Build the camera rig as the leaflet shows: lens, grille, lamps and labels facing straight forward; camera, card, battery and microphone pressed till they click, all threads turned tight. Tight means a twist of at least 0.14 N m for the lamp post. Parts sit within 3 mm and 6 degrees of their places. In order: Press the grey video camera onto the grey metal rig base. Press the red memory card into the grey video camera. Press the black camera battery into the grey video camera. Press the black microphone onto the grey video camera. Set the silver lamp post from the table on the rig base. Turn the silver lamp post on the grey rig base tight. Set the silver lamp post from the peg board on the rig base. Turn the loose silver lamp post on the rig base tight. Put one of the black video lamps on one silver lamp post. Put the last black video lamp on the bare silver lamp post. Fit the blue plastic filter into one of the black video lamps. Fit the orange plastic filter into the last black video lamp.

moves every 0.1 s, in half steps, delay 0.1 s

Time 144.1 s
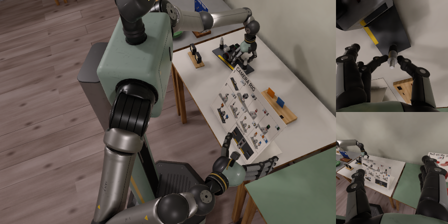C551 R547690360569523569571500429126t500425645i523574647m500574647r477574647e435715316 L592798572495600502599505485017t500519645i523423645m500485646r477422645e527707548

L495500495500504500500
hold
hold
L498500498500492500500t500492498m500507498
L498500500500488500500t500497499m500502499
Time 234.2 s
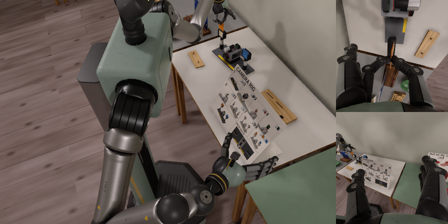C551 R547690360569523569571500429126t500425645i523574647m500574647r477574647e435715316 L561766623510599503412510453000t500505643i523418644m500493645r477414642e514719544

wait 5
L498496498
hold
hold
hold
L498498498499496504500
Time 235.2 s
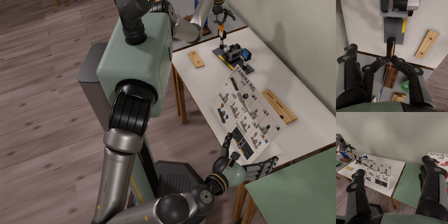C551 R547690360569523569571500429126t500425645i523574647m500574647r477574647e435715316 L560766623510599502412510453000t500505643i523418644m500493645r477414642e514719544

L500500498494488511500t500474483m500542467
L500504500494486511500
L498508500497492507500
L496510499
L496510499
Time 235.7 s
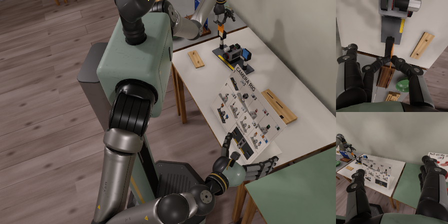C551 R547690360569523569571500429126t500425645i523574647m500574647r477574647e435715316 L560768623503600499415502447000t500505643i523418644m500493645r477414642e514717547

L498510498
L498510498
hold
L500508498
L500510498
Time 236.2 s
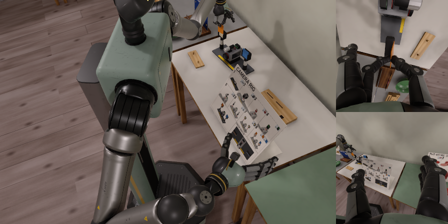C551 R547690359569523569571500429126t500425645i523574647m500574647r477574647e435715316 L560769624503600500416502446000t500505643i523418644m500493645r477414642e513717548

L499510496
L499510496
L500510498498500500500
hold
L499512496
